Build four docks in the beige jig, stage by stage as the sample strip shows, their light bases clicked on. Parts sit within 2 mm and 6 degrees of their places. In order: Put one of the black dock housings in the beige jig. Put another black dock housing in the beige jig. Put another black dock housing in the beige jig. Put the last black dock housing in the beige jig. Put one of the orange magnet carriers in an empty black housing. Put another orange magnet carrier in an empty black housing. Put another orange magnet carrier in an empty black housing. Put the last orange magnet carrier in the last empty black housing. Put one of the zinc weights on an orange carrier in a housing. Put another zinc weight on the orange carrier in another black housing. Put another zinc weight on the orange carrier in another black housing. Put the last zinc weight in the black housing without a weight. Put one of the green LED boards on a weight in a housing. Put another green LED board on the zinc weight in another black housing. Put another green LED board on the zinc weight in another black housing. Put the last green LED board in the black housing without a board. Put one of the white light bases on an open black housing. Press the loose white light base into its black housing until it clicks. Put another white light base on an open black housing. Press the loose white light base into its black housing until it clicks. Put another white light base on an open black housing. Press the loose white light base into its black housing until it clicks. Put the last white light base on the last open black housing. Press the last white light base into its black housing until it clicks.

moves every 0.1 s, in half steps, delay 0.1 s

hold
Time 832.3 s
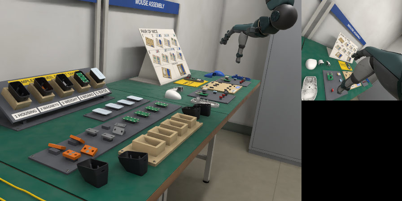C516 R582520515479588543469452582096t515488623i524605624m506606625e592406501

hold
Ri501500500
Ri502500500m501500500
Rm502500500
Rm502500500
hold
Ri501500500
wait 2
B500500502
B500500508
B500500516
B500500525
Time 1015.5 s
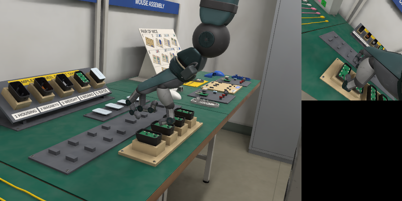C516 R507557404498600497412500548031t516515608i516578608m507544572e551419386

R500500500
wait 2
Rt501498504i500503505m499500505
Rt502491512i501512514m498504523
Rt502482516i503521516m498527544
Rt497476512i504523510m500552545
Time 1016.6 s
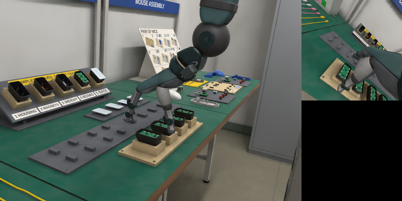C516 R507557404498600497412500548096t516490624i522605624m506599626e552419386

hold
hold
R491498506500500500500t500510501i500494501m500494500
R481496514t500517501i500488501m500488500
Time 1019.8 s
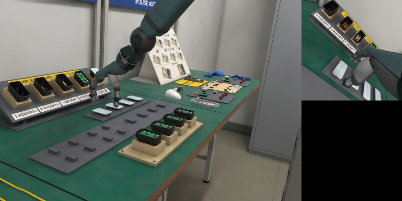C516 R474565470499600501413498549069t515505624i524589626m506589625e556451428

B447500500
B456500500
B467500500
B480500500
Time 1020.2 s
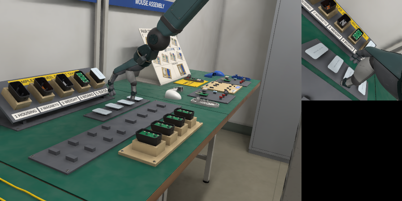C516 R485565491499600501413498549069t515505624i524589626m506589625e567451448

B492500500
hold
hold
hold
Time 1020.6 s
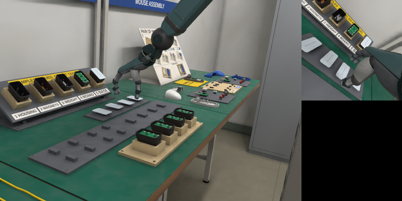C516 R487565495499600501413498549069t515505624i524589626m506589625e570451453

hold
hold
hold
R500510500
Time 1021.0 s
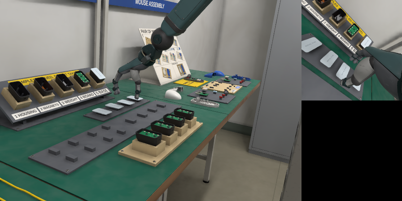C516 R487565495499600501413498549069t515505624i524589626m506589625e570451453

R498520499
R498526496
R499528497
R500522500
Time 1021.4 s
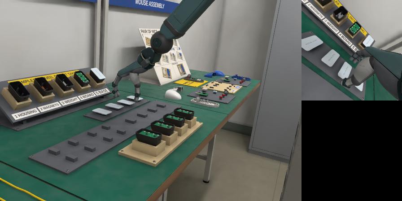C516 R487568495499600501413499549069t515505624i524589626m506589625e569454453

R500514500
hold
hold
hold
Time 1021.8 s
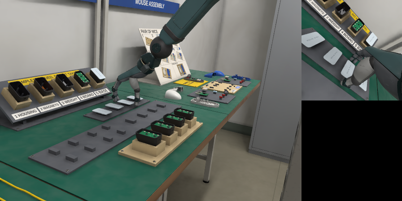C516 R487572495499600501413499549069t515505624i524589626m506589625e568456453

hold
Rt500505500i500496500m500495500
hold
Rt500505500i500496500m500495500
Rt500505500i500496500m500495500
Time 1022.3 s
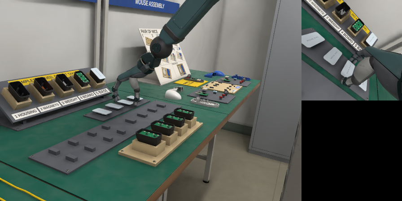C516 R487571495499600501413498549062t515509624i524586626m506585625e568456453

Rt500505500i500496500m500495500
Ri500496500m500495500
Rt500499500i500495500m501500500
Rt500501500i500500499m500499500
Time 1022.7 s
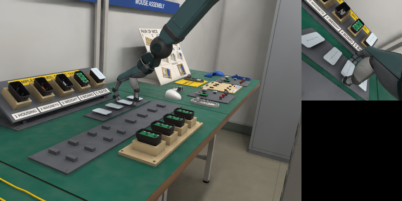C516 R487571495499600501413498549055t516511624i524582626m506581626e568456453

Rt500506500i500499500m500498500
Rt500509500m500496499
R500498500i500498500
R500496500i500496500
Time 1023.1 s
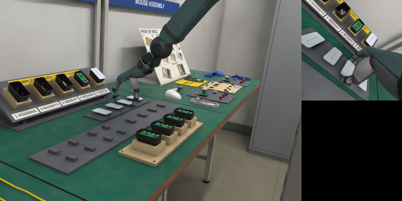C516 R487571495499600501413498549054t516512625i524582626m506581626e568456453

R500490500
R501484498
R507476497
R519462489
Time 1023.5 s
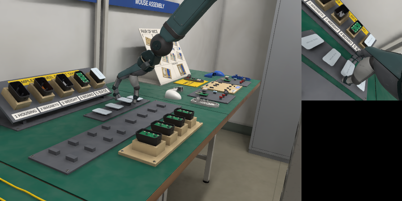C516 R487569494499600501413498549054t515512625i524581626m507581625e569455453

R537452481
R561456466
R579464457
R588474450
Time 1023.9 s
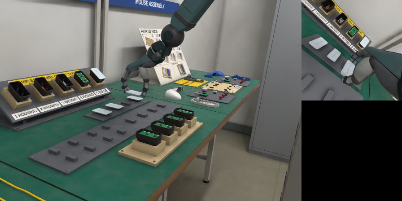C516 R497560489498600501413498549054t515512625i524581626m507581625e572442451

R592484448
R593492447
R592496448
R592498448
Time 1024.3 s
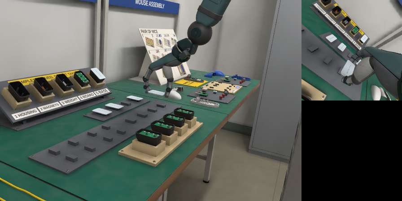C516 R517556478498600501413498549054t515512625i524581626m507581625e579427447

R591500450
R580502455
R569504462
R547502473
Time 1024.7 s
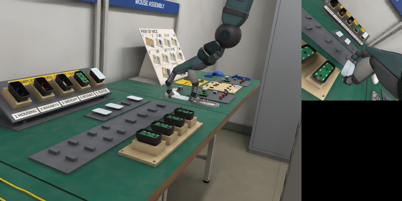C516 R535556468498600501413498549054t515512625i524581626m507581625e583420445

R530502484
R514502493
hold
hold
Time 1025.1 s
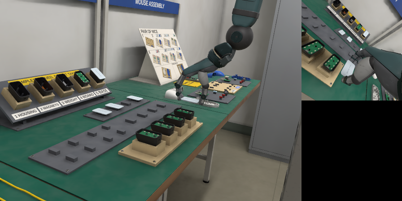C516 R541557465499600501413498549054t515512625i524581626m507581625e585419444

hold
B504500500
B516500500
R499500497 B532500500
B545500500
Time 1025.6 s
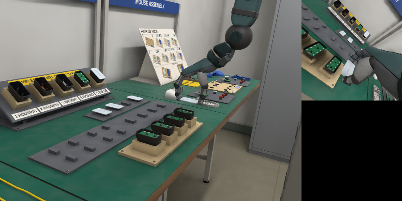C516 R539557462498600500413498549054t515512625i524581626m507581625e583419442

B552500500
B552500500
Rt501507500i499497500 B545500500
B532500500
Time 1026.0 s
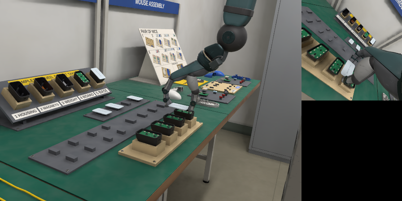C516 R528557442499600501413498549054t515512625i524581626m507581625e573419424

B516500500
hold
hold
hold
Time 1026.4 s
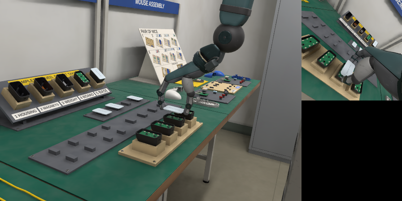C516 R525557437499600501413498549054t516512625i523582626m507581625e569419416

hold
hold
hold
hold
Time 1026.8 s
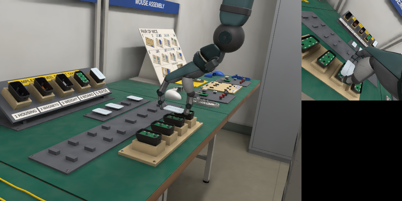C516 R525557437499600501413498549054t516512625i523582626m507581625e569419416

hold
R500506500501498498500
R500514500
R501520498501498498500
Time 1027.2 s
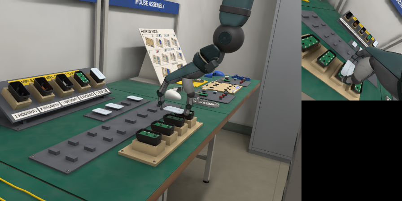C516 R525558437499600501412499548054t516512625i523582626m507581625e569419417

R501522498501498498500
R500516500501498498500
R500510500
hold
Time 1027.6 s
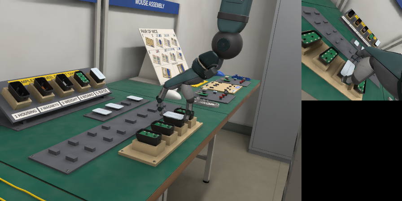C516 R525562437500600502412500547054t516512625i523581626m507581625e566422418

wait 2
Rt500503500i500499500m500498500
Rt500499500i500499500m500499500
Rt500498500i500502500m500502500
Rt500496500i500505500m500504500
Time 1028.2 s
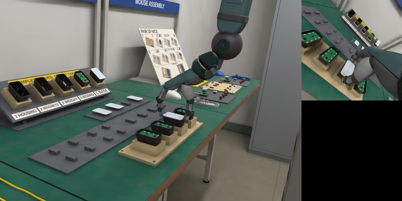C516 R525562437500600502412500547055t516511625i523582626m507581625e566423418

Rt500496500m500505500
Rt500497500m500504500
hold
hold
R500496500
